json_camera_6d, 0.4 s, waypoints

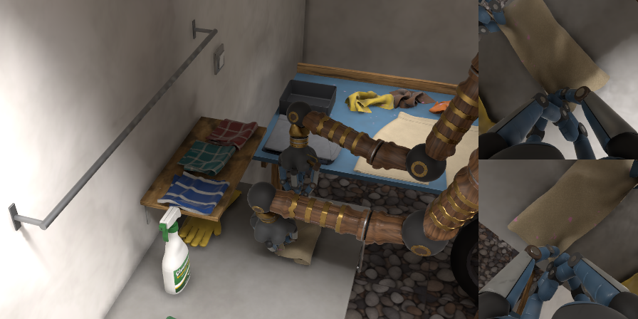R 193 120 1956, 2 93 36, -94 -11 32, 0, tips 0 -9 178, -25 0 113, 0 7 176, 16 0 147. L 122 246 1789, 21 52 83, 94 11 -32, 0, tips 0 4 174, -25 0 113, 0 -14 180, 16 0 147. Base. Camera 2206, -1 -81 -59
{"right": {"position": [0.193, 0.120, 1.956], "rotation": [-0.335, 0.349, -0.875, -0.942, -0.107, 0.318], "gripper": 0.000, "thumb": [0.000, -0.009, 0.178], "index": [-0.025, 0.000, 0.113], "middle": [0.000, 0.007, 0.176], "ring": [0.016, 0.000, 0.147]}, "left": {"position": [0.122, 0.246, 1.789], "rotation": [0.256, -0.846, 0.468, 0.943, 0.110, -0.315], "gripper": 0.000, "thumb": [0.000, 0.004, 0.174], "index": [-0.025, 0.000, 0.113], "middle": [0.000, -0.014, 0.180], "ring": [0.016, 0.000, 0.147]}, "base": [0.000, 0.000, 0.000]}

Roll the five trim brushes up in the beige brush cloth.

{"right": {"position": [0.191, 0.127, 1.962], "rotation": [-0.341, 0.344, -0.875, -0.940, -0.118, 0.320], "gripper": 0.000, "thumb": [0.000, -0.003, 0.174], "index": [-0.026, 0.000, 0.114], "middle": [0.000, 0.003, 0.174], "ring": [0.020, 0.000, 0.143]}, "left": {"position": [0.122, 0.254, 1.795], "rotation": [0.256, -0.848, 0.464, 0.942, 0.111, -0.316], "gripper": 0.000, "thumb": [0.000, 0.001, 0.172], "index": [-0.026, 0.000, 0.113], "middle": [0.000, -0.003, 0.174], "ring": [0.020, 0.000, 0.143]}, "base": [0.000, 0.000, 0.000]}
